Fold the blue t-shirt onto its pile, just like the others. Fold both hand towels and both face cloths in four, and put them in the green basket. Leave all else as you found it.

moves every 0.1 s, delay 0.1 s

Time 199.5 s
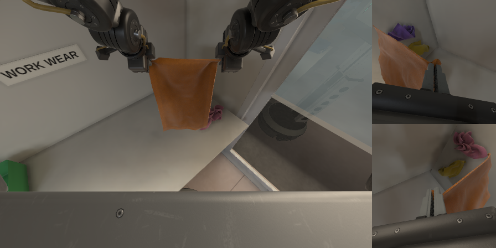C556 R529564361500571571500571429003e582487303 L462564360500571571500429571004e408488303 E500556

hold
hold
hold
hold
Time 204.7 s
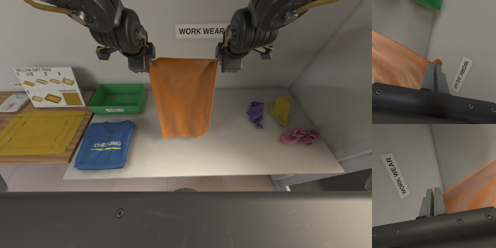C556 R529564361500571571500571429003e582487306 L462564360500571571500429571004e409488306 E500556

B550500501
B540500501
B529500500
B516500500
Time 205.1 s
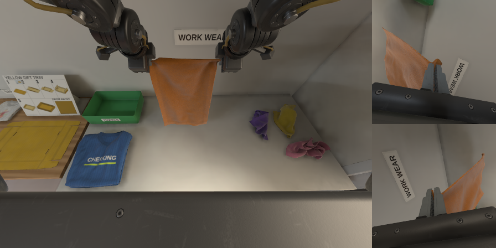C556 R529564360500571570500570429003e582487302 L462564360500571570500430571004e409488303 E500556

hold
hold
hold
hold
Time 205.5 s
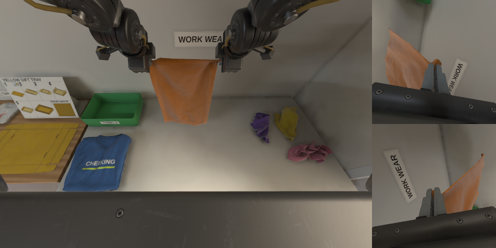C556 R529564361500571571500571429003e582487303 L462563360500571571500429571004e409488304 E500556

hold
hold
hold
hold
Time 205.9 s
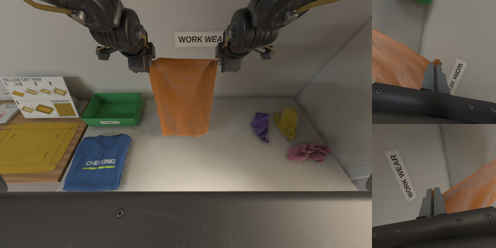C556 R529564361500571571500571429003e582487302 L462564360500571571500429571004e409488303 E500556

hold
hold
hold
hold
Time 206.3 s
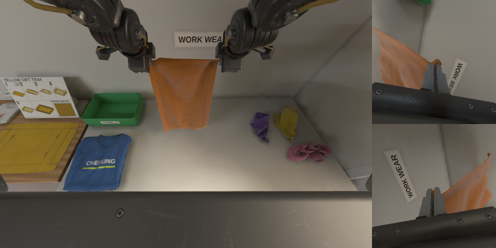C556 R529564361500571571500571429003e582487303 L462563360500571571500429571004e409488304 E500556

hold
R501500506 L500500507
R501500514 L500500514
R501501523 L500502523
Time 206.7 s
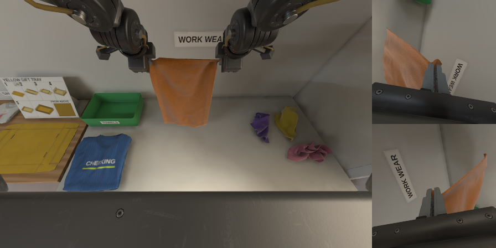C556 R529564363500571571500571429003e583489304 L462564362500571571500429571004e408489305 E500556

R501503528 L500504529
R502505527 L499505529
R501505522 L499505523
R501505514 L499506514
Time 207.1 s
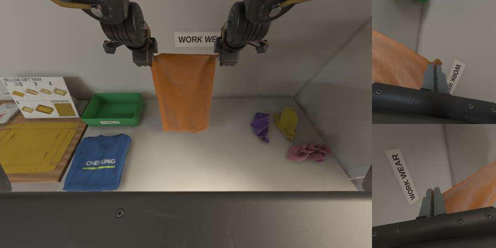C556 R530565373500571570500570429003e583493307 L462565373500571570500430571004e408494308 E500556

R500507507 L500507507
R500513502 L500513502
R500519500e496507506 L499520501e502508506
R501524500 L499524501
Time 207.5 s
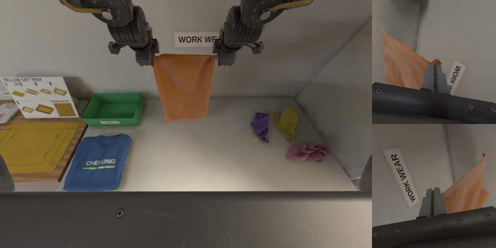C556 R530570376500571571500571429003e582497311 L462570376500571571500429571004e409498312 E500556

R501525500 L500525500500501500500
R500522497499501500500 L500522496498501500500
R500518492497501500500 L499518492497500500500
R500514485496500500500 L499514485496499500500
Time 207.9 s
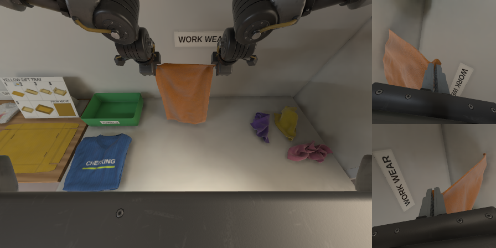C556 R530579375500572570500570428003e581501313 L462579375501572569500431572004e409502314 E500556

R500513479495500500500 L499513480495500500500
R501512476495500500500 L500512476495500500500
R501512476495500500500 L500512475495500500500
R501513478495500500500 L500513477495500500500
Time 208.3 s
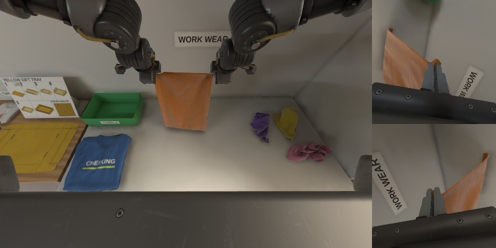C556 R530585367500576565500565424003e581502314 L462585367501576565500435576004e409503315 E500556

R500514479495500500500e497499500 L499514479495500501500e504499501
R500514481494500500500 L499515481494500501500e504500501
R500514482494500499500 L500515482494499500500e503502502
R500516482494500499500 L500516482494499500500e501505504
